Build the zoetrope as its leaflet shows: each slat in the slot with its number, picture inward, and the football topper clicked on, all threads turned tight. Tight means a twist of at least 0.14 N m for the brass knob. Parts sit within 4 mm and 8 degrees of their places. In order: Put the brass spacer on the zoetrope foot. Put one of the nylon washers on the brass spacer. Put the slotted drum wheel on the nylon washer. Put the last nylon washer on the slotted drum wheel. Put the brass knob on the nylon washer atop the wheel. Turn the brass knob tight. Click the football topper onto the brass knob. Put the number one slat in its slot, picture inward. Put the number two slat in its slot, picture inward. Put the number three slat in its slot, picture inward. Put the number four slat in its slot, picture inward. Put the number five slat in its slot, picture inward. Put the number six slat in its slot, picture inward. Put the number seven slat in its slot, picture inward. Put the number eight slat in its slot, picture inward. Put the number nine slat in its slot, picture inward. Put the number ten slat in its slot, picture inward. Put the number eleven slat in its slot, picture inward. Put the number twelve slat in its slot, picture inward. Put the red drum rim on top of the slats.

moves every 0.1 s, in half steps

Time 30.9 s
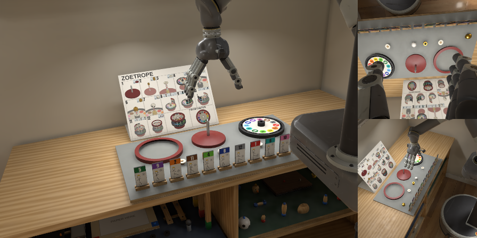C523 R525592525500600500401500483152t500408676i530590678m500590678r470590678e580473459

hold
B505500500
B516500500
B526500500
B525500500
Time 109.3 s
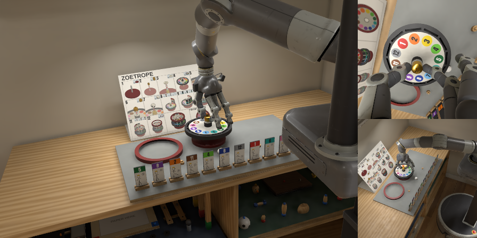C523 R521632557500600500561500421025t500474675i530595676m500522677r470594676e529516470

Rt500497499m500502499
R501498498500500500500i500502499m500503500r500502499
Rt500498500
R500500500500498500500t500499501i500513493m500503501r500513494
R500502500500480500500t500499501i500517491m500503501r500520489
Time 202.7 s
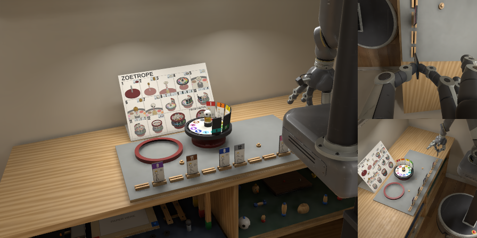C523 R616619525496599511471488595000t500488675i530605672m500509678r470602673e601469469

R487386502498490499500
R461398506498470499500i500496502r500496502
R432416508498448499500i500494503r500496502
R406448511497428497500
R388478513497414497500
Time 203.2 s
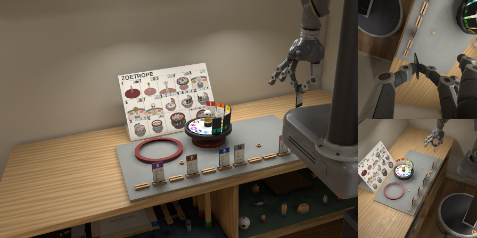C523 R599597526493599508432489572000t500488675i530598675m500509677r470596676e599461449

R381496515497410497500i500497501
R379500514498410499500
R378500513498410499500i500497501r500499500
R380500513500410497500
R380500513501410498500
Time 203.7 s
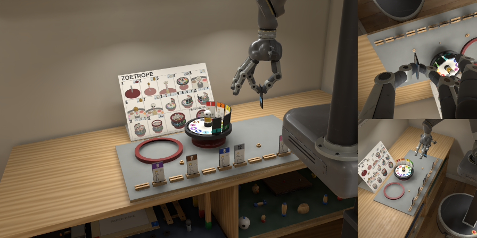C523 R565597530493600500400493493000t500489675i530595676m500509677r470595676e591464456

R380500513500410500500
R380500513500410500500e459524535
R379500511503410500500
R380504510503412500500
R385512511503414500500
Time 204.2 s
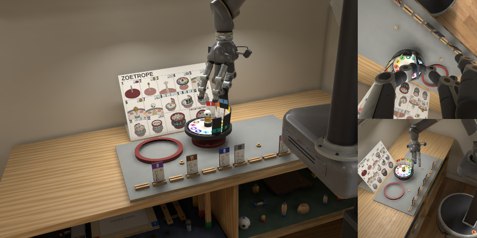C523 R531597533497600496441495419000t500489675i530594676m500509677r470595676e580471467

R397540511503424500500
R418570508502438501500
R451588505502462501500
R482592503503486503500
R497574500
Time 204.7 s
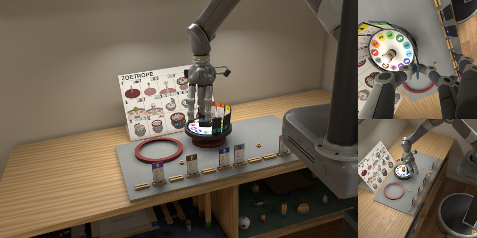C523 R516618535499600496478496403000t500489675i530594676m500509677r470595676e569485480

R503548500e487518512
R504522498
hold
R502500501500500500500
R502500501
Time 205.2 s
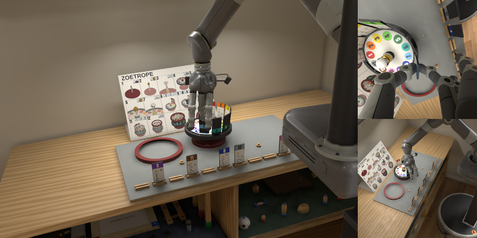C523 R516622535498600496477496403000t500489675i530594676m500509677r470595676e567488482

hold
hold
R504504501
R503512503500500503500
R502516501
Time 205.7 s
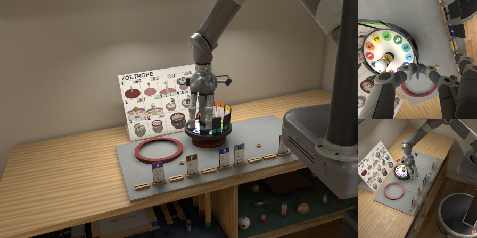C523 R516624535497600496478496403000t500489675i530594676m500509677r470595676e567489483

R503514500
R502514501
R500512500
R500508500
hold
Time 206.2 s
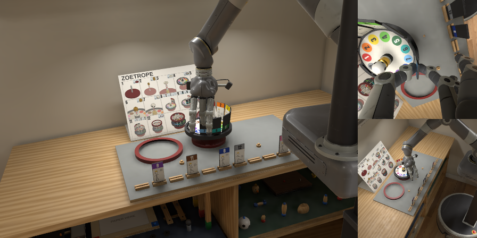C523 R516627535497600496478496403000t500489675i530594676m500509677r470595676e567490484

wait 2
Rt500510495m500483492
R500500500t500499500m500499500
Rt500498500m500501500
Rt500498500m500503500
Rt500497500m500503500
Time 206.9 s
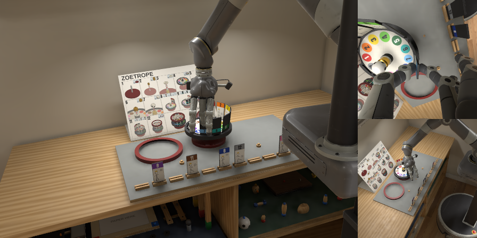C523 R516627535497600496478496403002t500486675i530594676m500511678r470595676e567490484

Rt500493500i500509496m500507500r500508496
Ri500517491m500507500r500517491
Ri500517490m500505500r500517490
Ri500516489r500516489
R500490500i500515489r500514489
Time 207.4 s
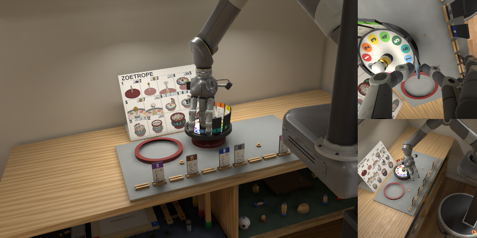C523 R516627535497600496478496403016t500479675i530612666m500519678r470613666e567490484

R501474498500502500500r500511492
R504458493500516500500i500507494r500507495
R507446482498536499500r500503497
R511454472498556499500
R513478464497572500500r500501499
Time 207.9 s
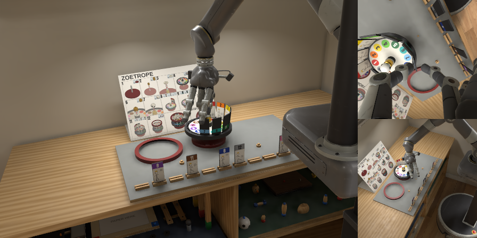C523 R518617531496600497453495412016t500479675i530624657m500519678r470622660e569483477

R516494461497580500500r500503497
R516498458499584502500r500503497e491474455
R516500458499584502500r500505496e490476454
R516500458497582503500r500503497e493478457
R517500459497582503500
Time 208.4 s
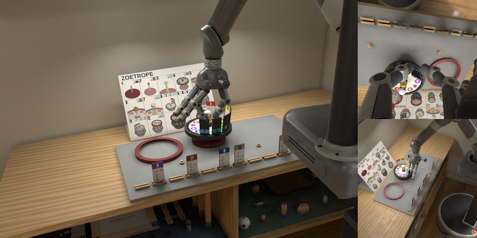C523 R522616520492600499404492473016t500479675i530624657m500519678r470622660e567475465

R516500458499584502500r500504496
R516500458499584502500r500503497
R516500458499584502500
R516500458500582503500
R513500458502582501500r500503497
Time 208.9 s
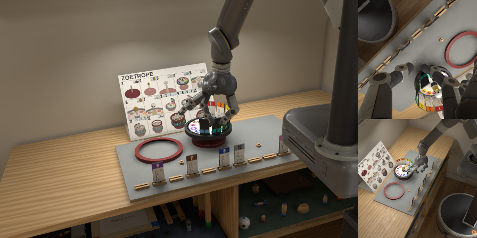C523 R526616508492599505415490551016t500479675i530624657m500519678r470619662e565470452

R513506458502584501500
R514518459502584501500r500503497e468502451
R513538466500568500500r500503497e458514469
R508560475500548500500r500503497e452528498
R503562487500528500500r500503497e457530516
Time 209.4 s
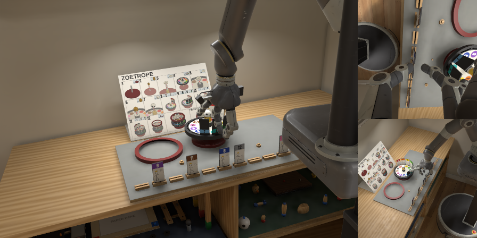C523 R530624499496599511467489594016t500479675i530624657m500519678r470617664e556473443

R502546494r500504496
R501524498
R500508500r500506495
R500502500
hold
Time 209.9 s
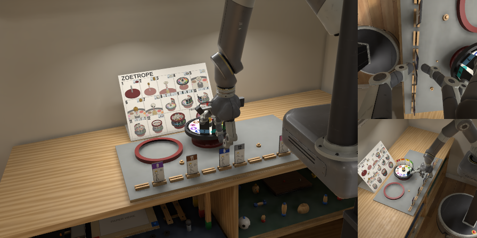C523 R530631498497599511471489595016t500479675i530624657m500519678r470617664e552476446

Rr500505496
R502506501r500505496
R503520503r500505496
R502528504r500504496
R500532506m500499500r500503497
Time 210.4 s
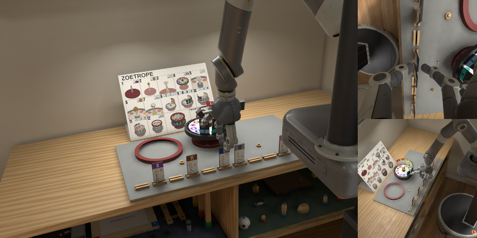C523 R530635498497599511471489595016t500479675i530624657m500519678r470622659e551478450

R502530504t500504501m500495500
R500524503
R500516503t500504500m500495500
R500508500t500506500m500495500
R500502500t500506500m500495500
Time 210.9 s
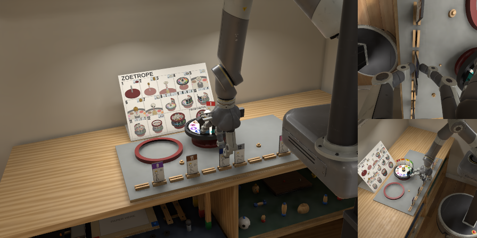C523 R530641499497599511471489595006t500483676i530624657m500513678r470624657e549482455

Rm500495500
R500500500t500505500m500495500
Rt500505498i500499501m500491496r500499501
Rt500513493i500495504m500478488r500493506
Rt500520488i500493506m500467480
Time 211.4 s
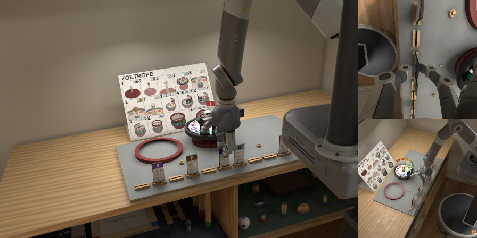C523 R530641499497599511471489595000t500488676i530622659m500509678r470621660e549482455

Rt500521488i500492506m500467480r500492506
R500492500t500521489i500492506r500492506
R500478500i500492506r500492506
R500464500i500492505r500492505
R500456500i500492505m500467481r500492505
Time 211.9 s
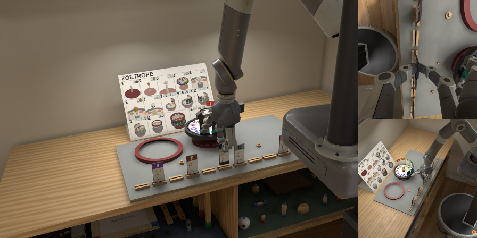C523 R530635499496599511471489595000t500488675i530609668m500509678r470609669e550479451

R502438501i500492505r500492505
R500414500i500492504r500492505
R500394500500498500500i500492504r500492504
R499386504500494500500i500493504
R491394519500474497500i500495503r500496502
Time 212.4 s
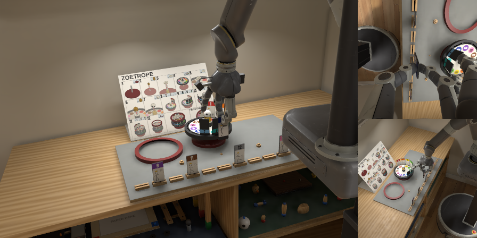C523 R530608500495599511466488593000t500488675i530598674m500509678r470598675e564467437

R479408540498444496500i500495503r500496502e544480496
R470436553498428496500e514496520
R468470555497424497500e491510537
R468490555497422497500
R467498556500418497500
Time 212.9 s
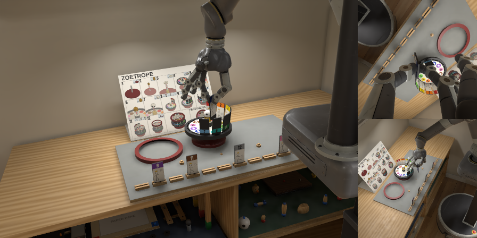C523 R521597514493600505414491550000t500488675i530594677m500509678r470595677e568467443

R467500559501416498500
R466500560500414497500
R463500563500410497500
R462504562501408498500
R462512562501408498500e479542561
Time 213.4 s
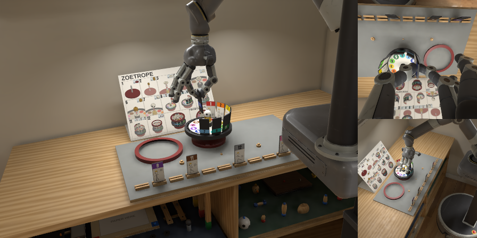C523 R511597531494600498406494466000t500488675i530594677m500509678r470595677e563475460

R466540558501414498500e473552564
R469570550503426500500e473560567
R481588534502452501500e475554553
R493592515502480501500
R499574502503494503500
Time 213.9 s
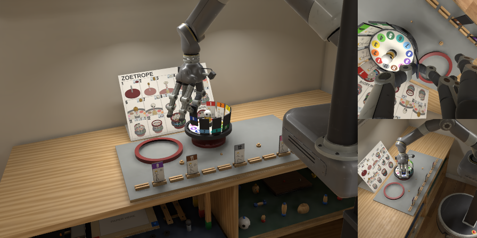C523 R506618541497600496432495427000t500488675i530594677m500509678r470595677e555491477

R500548497
R501522498
hold
hold
hold
R503504497
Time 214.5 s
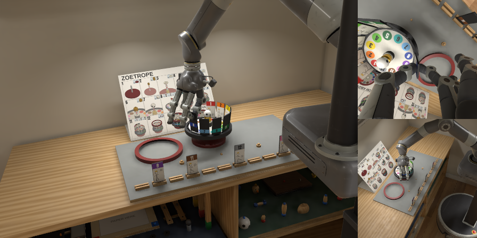C523 R506622540495600497432495427000t500488675i530594677m500509678r470595677e554493478

R504508495
R503512497
R503514500
R502516501
R500516500
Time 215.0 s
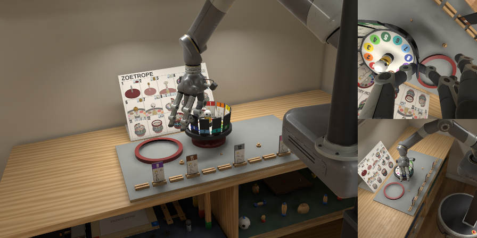C523 R506626540496600497432495427000t500488675i530594677m500509678r470595677e554494479

hold
hold
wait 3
R500500500t500516493m500474486
R500502500t500505498m500491496
Rt500499500m500501500
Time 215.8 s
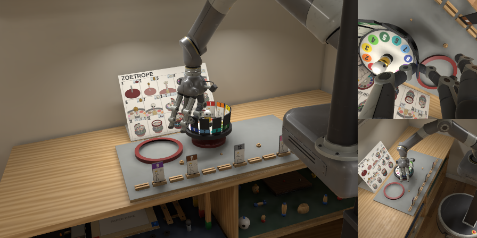C523 R506627540495600497432495427000t500488675i530594677m500509678r470595677e553495480

Rt500498500m500502500
Rt500497500m500503500
Rt500496500m500503500
Rt500492500i500515492m500508500r500515492
Rt500494500i500520489m500506500r500522487
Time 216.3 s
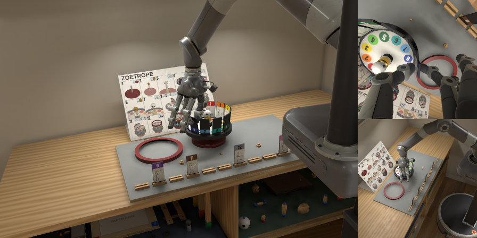C523 R506627540495600497432495427011t500482676i530601673m500516678r470602673e553495480

Ri500520488r500522486
R501498498i500516489r500515489
R501484498i500511491r500510492
R498466499500502500500i500508494
R492450488499514502500r500504497
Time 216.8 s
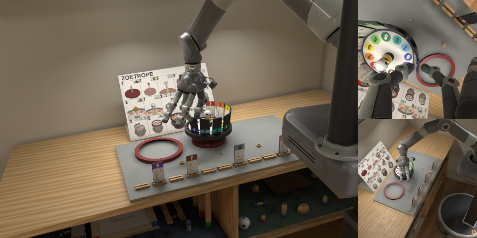C523 R506622539495600497431495428016t500479676i530622660m500519678r470623658e554493478

R485446471499530502500i500504496
R472462447499554502500i500502498r500501499
R458486426497574500500e467478434
R452498418497582500500e460484428
R453500417499582502500e464486426
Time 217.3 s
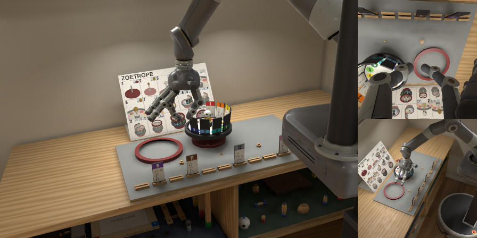C523 R496616522492600500402492482016t500479676i530624657m500519678r470624657e549486463

R456500417500584503500
R455500418500584503500
R453500417499582502500
R452500418499582502500
R455500418500584503500e464510405
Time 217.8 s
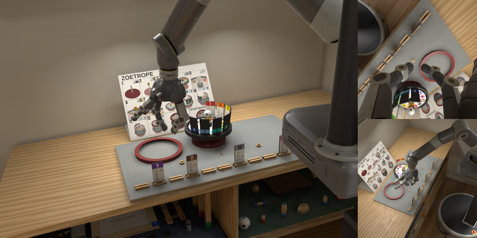C523 R483616499492600506420490559016t500479676i530624657m500519678r470625657e540484441

R455502418502584501500
R455508418502582501500
R457520425502574501500
R473546452502548501500
R489568480502522501500
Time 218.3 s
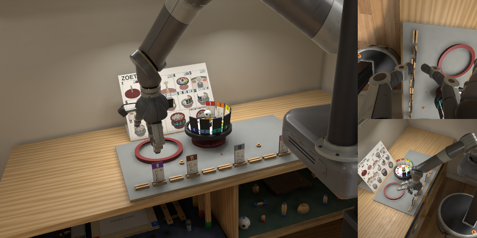C523 R473623481497599511470488595016t500479676i530624657m500519678r470625657e530492418

R497562497
R500540500
R503518500
hold
hold
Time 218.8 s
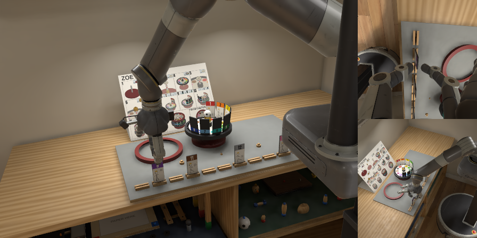C523 R473631481496599511471488595016t500479676i530624657m500519678r470625657e526497419

hold
R502512501
R500524503
R499532504
R500530503t500503500m500495500
